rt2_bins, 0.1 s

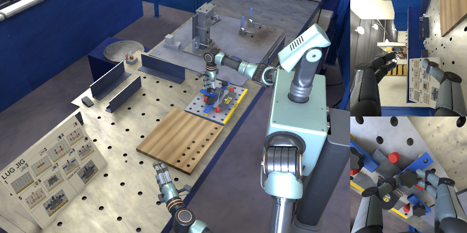R 470 -603 64, 0 0 -100, 61 -79 0, 30, tips 0 -24 145, 12 23 146, -12 24 146. L 500 199 256, 65 -76 2, 5 2 -100, 55, tips 0 37 145, 12 -35 146, -12 -35 146. Base. Camera 168 953 1283, 24 -70 -67, -96 -29 -3

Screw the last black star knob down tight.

0 128 128 128 128 128 99 229 128 128 128 128 128 128 128 128 128 128 128 128 128 128 128 143 128 128 128 128 128 128 128 128 128 128 128 128
